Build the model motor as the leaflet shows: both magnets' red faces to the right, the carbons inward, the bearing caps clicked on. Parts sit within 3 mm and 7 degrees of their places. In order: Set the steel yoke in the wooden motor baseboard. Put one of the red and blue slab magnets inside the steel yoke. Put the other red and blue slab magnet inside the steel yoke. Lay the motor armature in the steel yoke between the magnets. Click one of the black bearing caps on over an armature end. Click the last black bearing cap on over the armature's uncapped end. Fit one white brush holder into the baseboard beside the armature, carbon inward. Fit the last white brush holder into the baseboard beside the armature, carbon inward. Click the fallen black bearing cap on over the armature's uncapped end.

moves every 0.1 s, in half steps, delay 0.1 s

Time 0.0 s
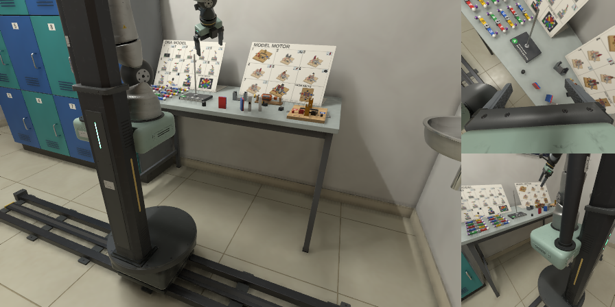C526 R475522567498582558578465552110e405445486

hold
B500496500
B500486500
B500473500
B500461500
B500451500
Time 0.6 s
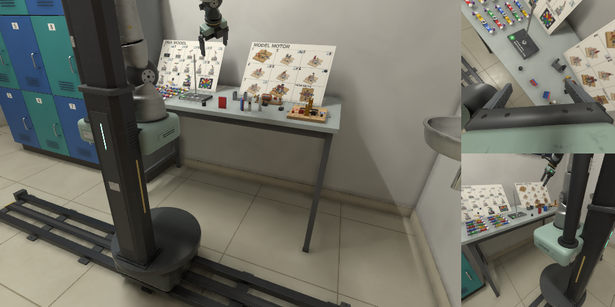C526 R483522564498582558578465552110e411445484

B500444500
B500440500
B500439500
B500441500
B500446500
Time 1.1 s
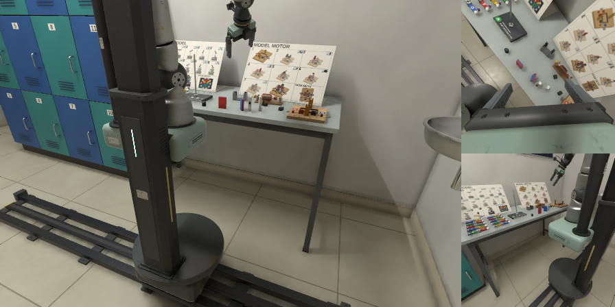C526 R513522552498582558578465552110e439445473

B500454500
B500464500
B500477500
B500490500
hold
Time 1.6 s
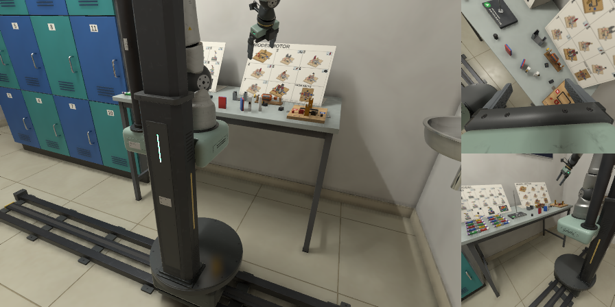C526 R532522545498582558578465552110e461445464

hold
hold
hold
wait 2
R503504499498496496500
R508510498495490490500
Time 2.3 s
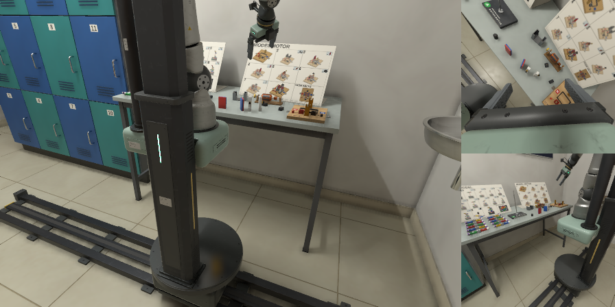C526 R531522545498582558578465552110e461445464

R515516498492484483500
R523520498488474474500
R529526499483464466500
R536530499479456459500
R544532501475448452500
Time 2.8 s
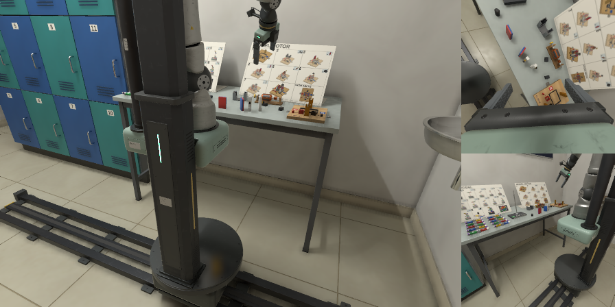C526 R536527545504587549557458570110e465445467

R548530506471438447500
R553528514467428442500
R556522523464418440500
R559518534460410435500
R556514551456402433500
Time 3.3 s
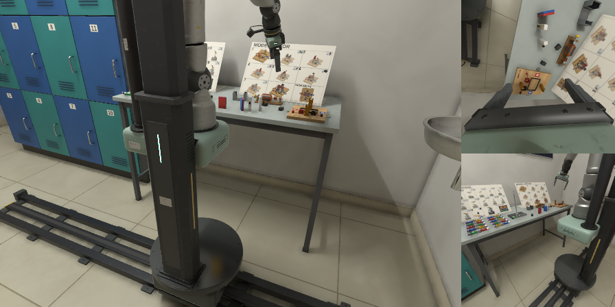C526 R550535547525591532481472594110e473444475

R549508565455396432500
R540504581452390433500e524508552
R526502596450386432500e515510559
R509502616445376426500e512512564
R489506620448378428500e509512562
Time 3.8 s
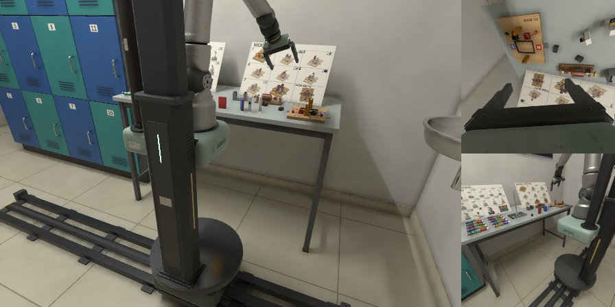C526 R562537567550580533414542528110e481446489

R470508618450382432500
R450516620450384432500
R433522613454386434500
R421528602459390437500
R414532590462396439500
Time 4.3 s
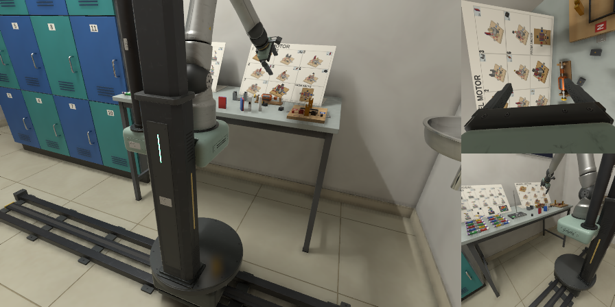C526 R552541600548568556488568428110e482450505

R408538577466402444500e481520550
R408538561469408451500e490518539
R418538546473418455500
R420540535476428462500
R433536525482440468500e486514527
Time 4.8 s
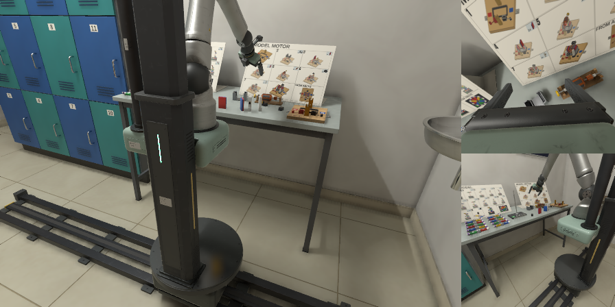C526 R527552619524569568580525445110e478455518

R448528515487450476500e486512522
R459522510490462482500e491508515
R474514505493476489500e494506510
R487508502496488495500e497504505
Re499502502
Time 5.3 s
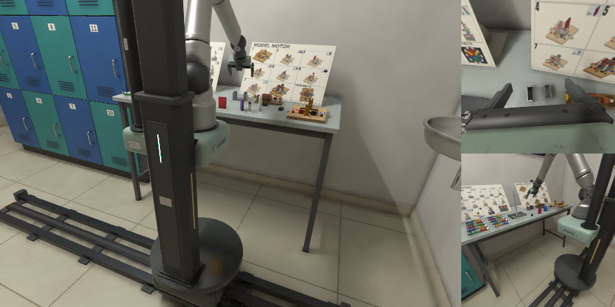C526 R514559624511574566599500483110e474458523

R501500498
hold
R500500500
R500510500500500500484
R500532500
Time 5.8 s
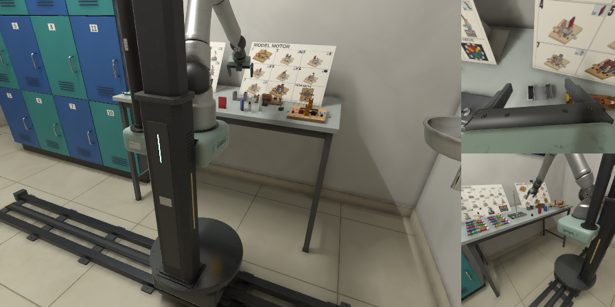C526 R513560624510574566599500485110e474458524

R500556500
R499570502
R499570502
R500554500
R500532500
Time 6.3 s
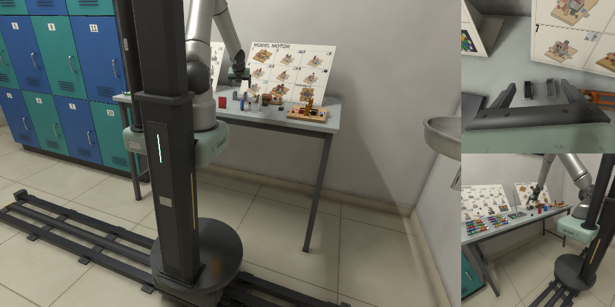C526 R513576624510575566599500485094e475465533

R500514500
hold
hold
hold
R501512503502500501500
R501524506
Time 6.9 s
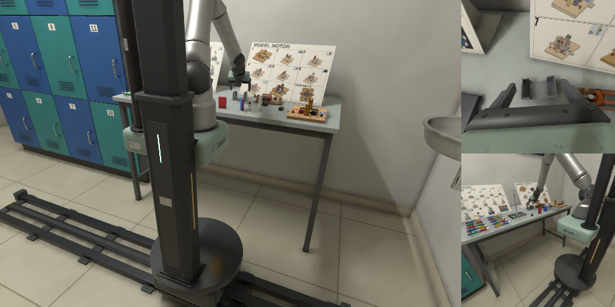C526 R513579624510575566599500485094e473468536

R500528507502500501500
R500524507
R501520506
R500514504
R501508503
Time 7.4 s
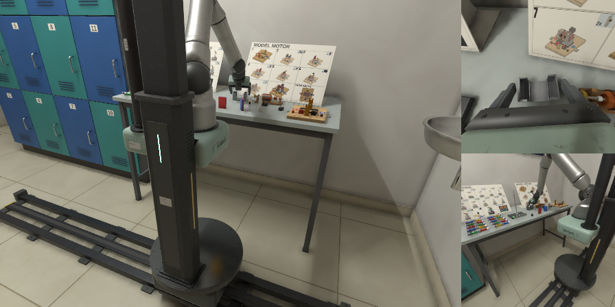C526 R514586625509574567599501485094e472473541

hold
hold
R500500500500500500460
R500500500500500500460
R498500499500500500460
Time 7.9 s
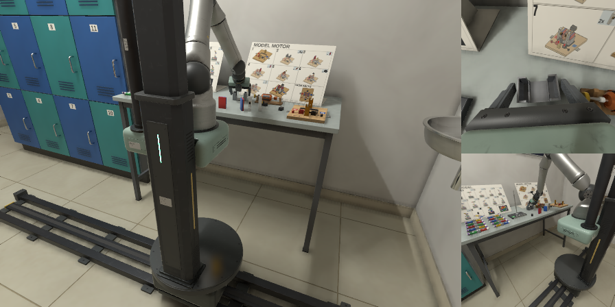C526 R514587626509574567599501485083e472473542

R501500498500500500490
R500500500500500500490
R500494500500500500490
R500486500
R500474500
R500466500
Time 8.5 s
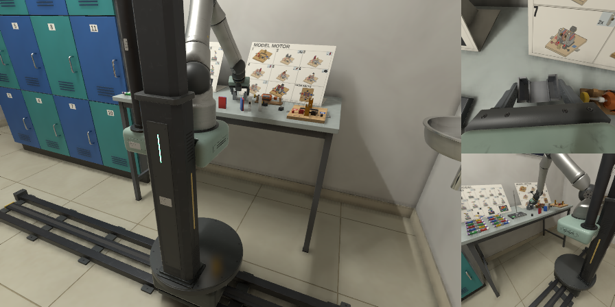C526 R514585626510574567599501485080e472473541

R500466500
R500474500
R500484500
hold
hold
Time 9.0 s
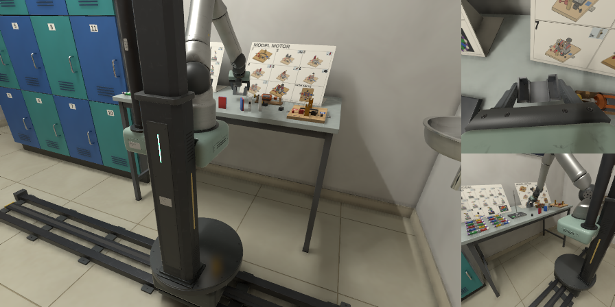C526 R514579626509574567599501485080e474468537

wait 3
R498500499
hold
hold
R500498500
hold
R500494500
R506478494
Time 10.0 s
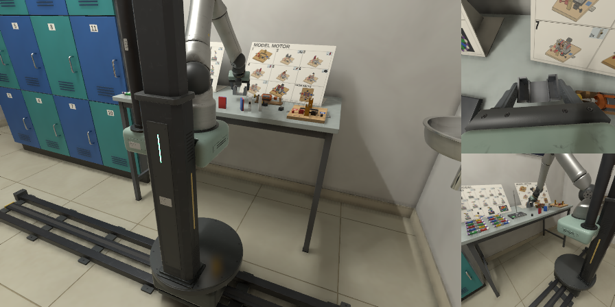C526 R513579626509574567599501485080e473468537

R517462487
R542462467500504500500
R566472449500506500500
R582480440502506501500
R585486437500506500500
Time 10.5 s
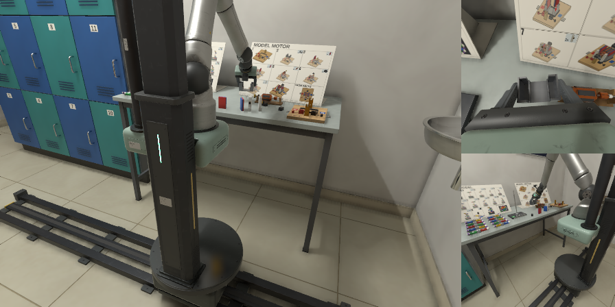C526 R525571617511574567598501482080e479463529

R585488435500506500500
R586488433500506500500
R585490435500508500500
R585490435500508500500
R584488436500506500500e527500491
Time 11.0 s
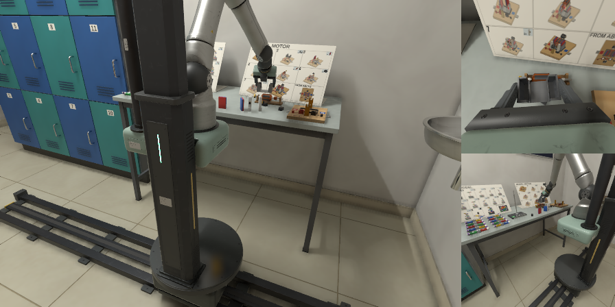C526 R548568599515574566597501476080e488460523

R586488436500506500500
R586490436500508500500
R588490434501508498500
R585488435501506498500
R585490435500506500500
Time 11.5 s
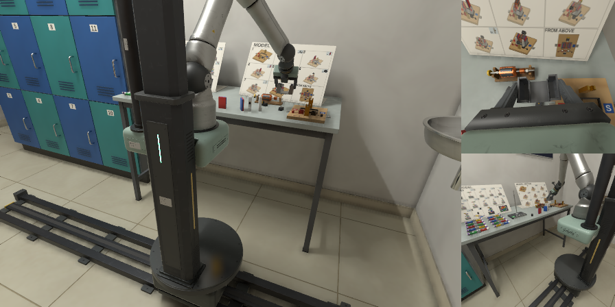C526 R572565581520573565595501470080e497461520

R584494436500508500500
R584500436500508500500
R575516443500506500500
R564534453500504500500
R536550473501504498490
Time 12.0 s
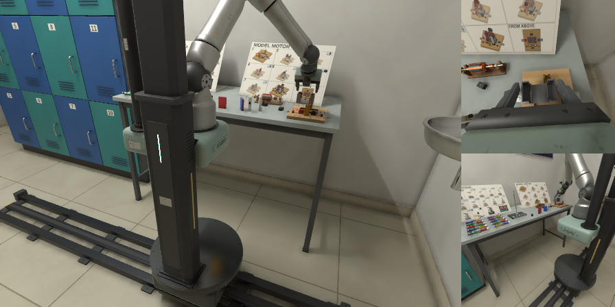C526 R594567564523574564593502464070e509465519

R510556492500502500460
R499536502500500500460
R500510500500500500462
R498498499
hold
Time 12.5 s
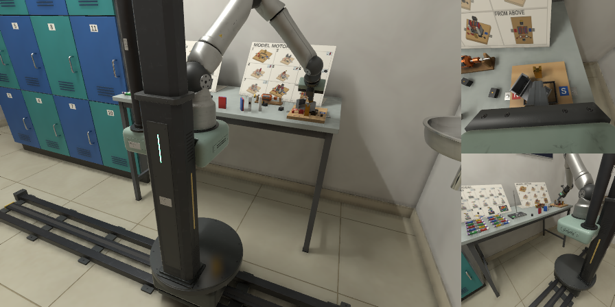C526 R597575562524573564593501463000e517471521

hold
R498484499500506500500
R497470501500514500540
R493474500498528499540
R490486501498542499540
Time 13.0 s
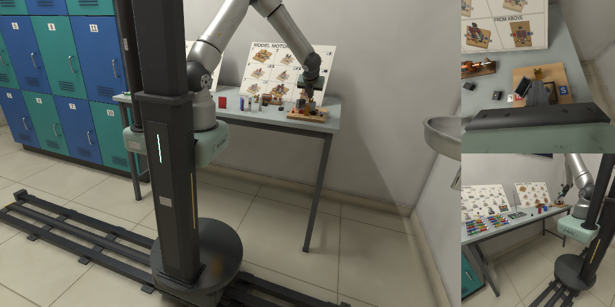C526 R597571562529573561590501456015e514469521

R486494501497546501540
R487500499497546501540
R487504499498542499526
R488508497498536499500
R492512498497526501500
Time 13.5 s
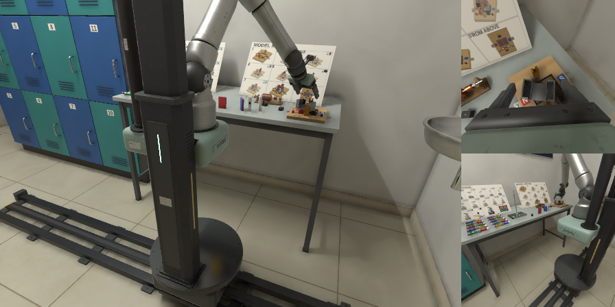C526 R593571562551574543564500424094e502463522

R496516500499518502500
hold
hold
R501500498
hold
hold
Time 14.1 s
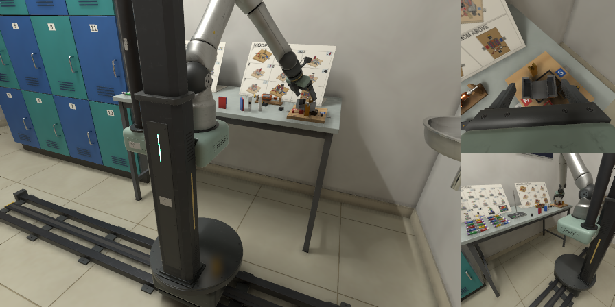C526 R592573561555575537556500417094e498465525

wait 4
R503512502
R507522504
R509528505501500498500
R506526501
R505520503
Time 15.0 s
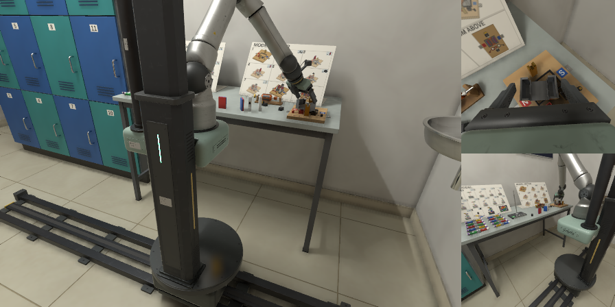C526 R593577562555575537556500417094e499468530

R503512502
R502508501
hold
R500500500
R500500500500502500460
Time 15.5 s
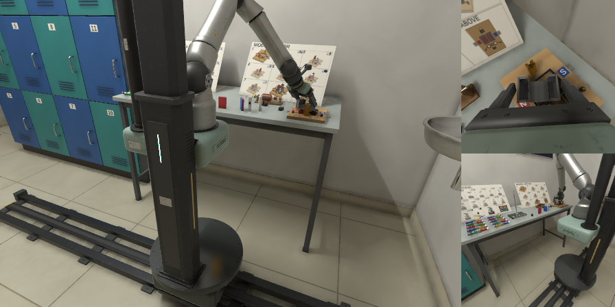C526 R594581562555574537556500417094e500471533

R500500500500502500460
R500500500500500500460
R500500500500500500490
R500500500500500500490
R500494500500500500490
R500486500
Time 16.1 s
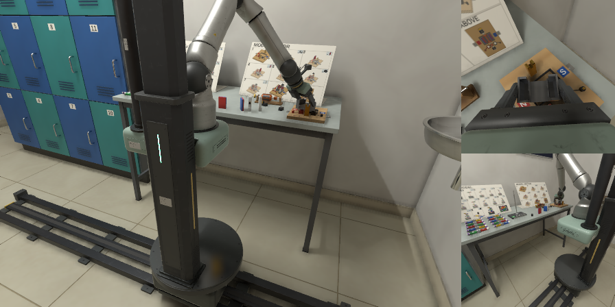C526 R594581562556574537555500417080e500471533

R500474500
R500468500
R500468500
R500472500
hold
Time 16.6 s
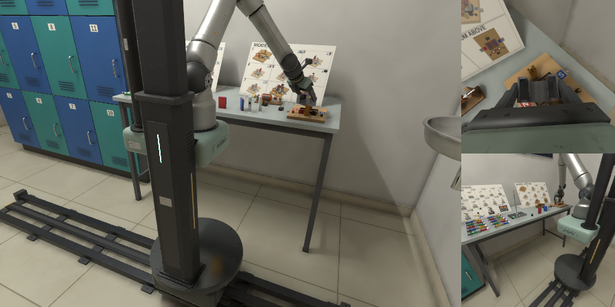C526 R594574562556574537555500416080e499466528

R500494500
hold
hold
R500480500500498500500
R500464500500492500500
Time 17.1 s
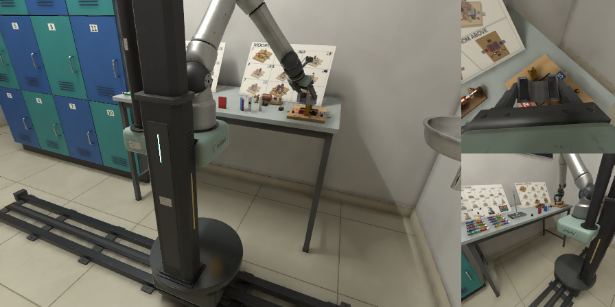C526 R594572562555575537555500417080e499465526

R504464498500478500500
R509478501500464500500
R510488499500456500500
R509498496500454500500
R508512495501454498500
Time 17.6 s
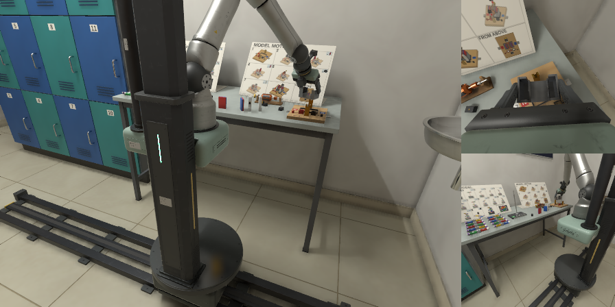C526 R596566562542575551577500436080e505461516

R508526495501456498500
R506544499500466500500
R503552499500480500500
R501544498500492500500
R501530498
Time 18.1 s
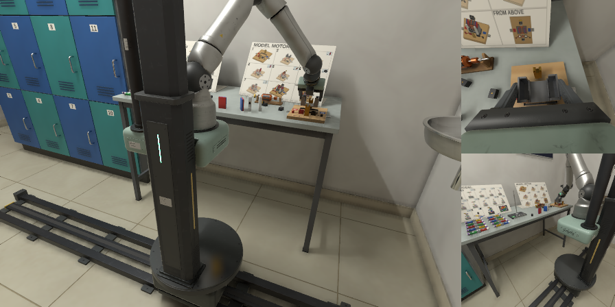C526 R597576562525574562593500463080e517469517

R500516500
R500504500500500500500
R499498497
hold
hold
R500500500
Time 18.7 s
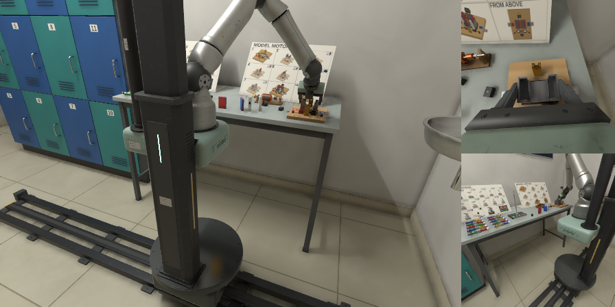C526 R597579562525574562593500463080e520471519

R500504500
R498508499
R498510499
R500510500
R500508500
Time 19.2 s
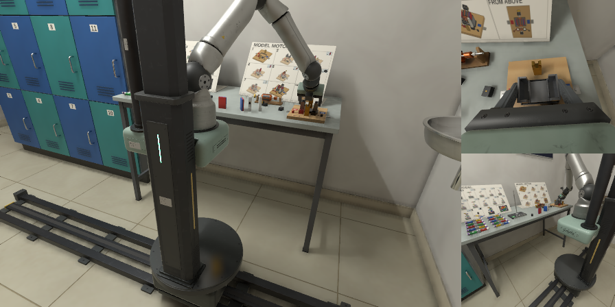C526 R597582562525574562593500463080e520472519

hold
hold
hold
R500500500500500500510
R500500500500500500508
hold
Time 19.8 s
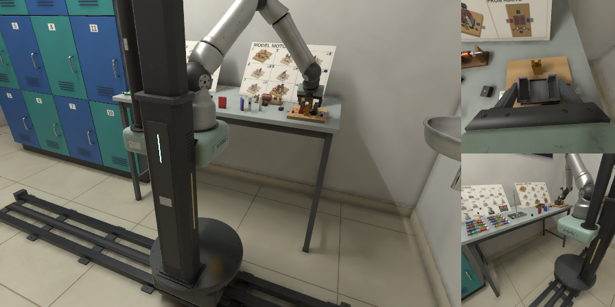C526 R597582562525574562593500463089e521473519

hold
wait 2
R500478500
R496456500
R475452503503508499500
R450460509504518498466e439456488
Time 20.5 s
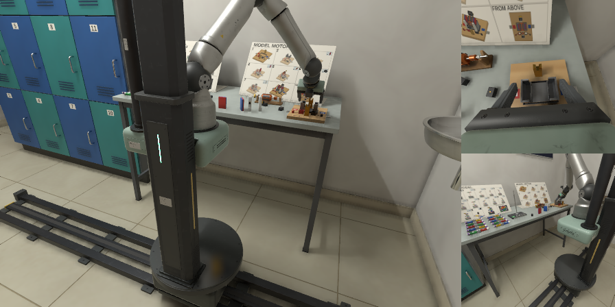C526 R596576561526574562592500462088e519470518

R423470514507526497500
R406482515507532497500
R402490515505536496500
R403492513505534496500
R412494509505530496500
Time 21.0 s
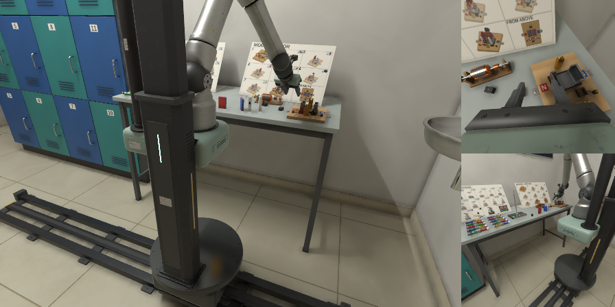C526 R573570565545570556578500438054e498458515

R424494509505528496500
R430494511505528496500
R431494509503526495500
R429496508502526497500
R428496510502526497500
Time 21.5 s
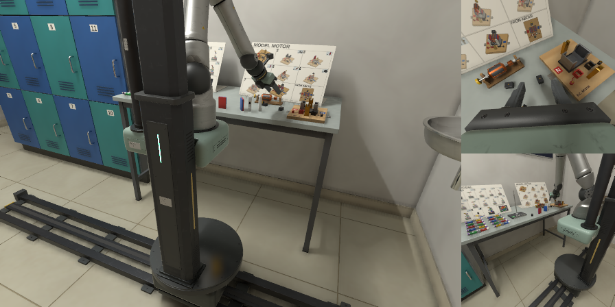C526 R552569567560566545560500420054e472456520

R428496510503526495500e367534522
R425498510504526493500
R424500509503526495500
R417500512501528494500
R413502512501528494500
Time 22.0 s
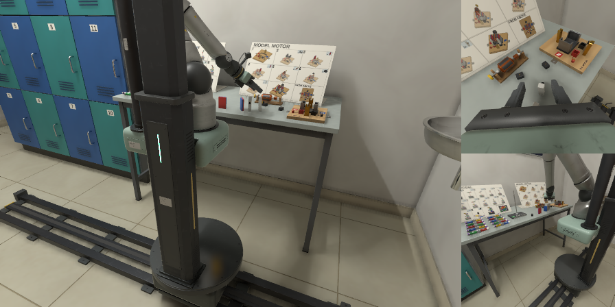C526 R532568570572562529538500407054e433468525

R414510510504526493500e337654475
R428520507503524495500e379644472
R457530504499516497500e434602490
R485532502498506499500e479546504
R498522499498502499500e499512506
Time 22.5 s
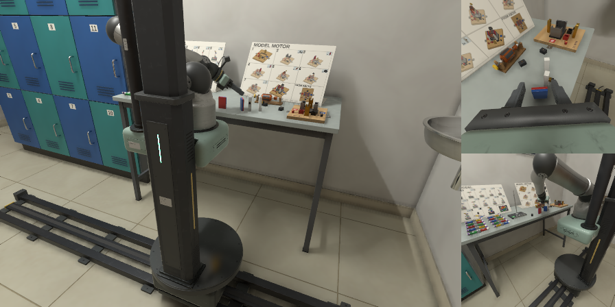C526 R514573572580558515518500402054e395504520

Re501500503
hold
hold
R506514501
R513528501
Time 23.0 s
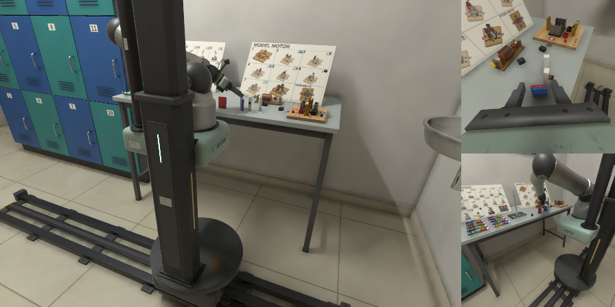C526 R514575572580558515518500402054e395506521

R513530501
R509524501502500501500
R504516500
R503508499
hold
